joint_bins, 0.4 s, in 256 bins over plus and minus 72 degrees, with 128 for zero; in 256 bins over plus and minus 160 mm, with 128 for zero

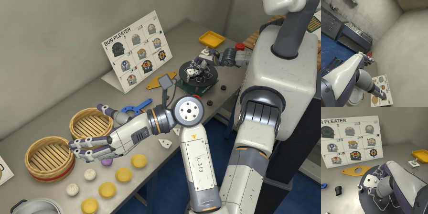R joints -39 34 16 112 20 -29 75, 389 -432 115, 47 39 -79, 64 -77 0, 23, tips 18 21 124, 16 73 126, 6 45 63, -10 43 55, -22 42 51. L joints -2 74 46 140 36 -96 135, 438 474 667, 98 -4 -22, -3 -100 4, 96, tips 15 12 123, 21 -106 124, 4 -106 125, -13 -107 122, -28 -104 102. Torso joints 888. Base. Camera 158 839 1220, 20 -64 -74, -94 -35 4

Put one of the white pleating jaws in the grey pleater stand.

129 125 129 128 125 124 128 21 128 128 128 128 128 128 128 128 128 128 128 128 128 128 128 128 128 128 128 128 128 128 255 128 128 128 128 128 128 128 128 128 128 128 128 128 128 128 128 128 128 128
